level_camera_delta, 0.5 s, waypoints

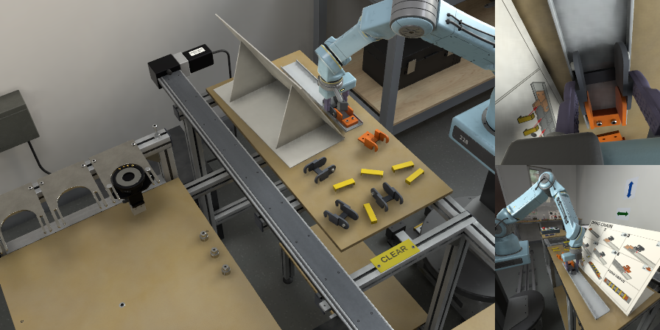R 153 1242 1392, -3 100 5, 87 0 49, 50. Base. Camera 1272, -5 73 68, 100 7 0

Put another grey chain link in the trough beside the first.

R500500500500500500511 B500500500
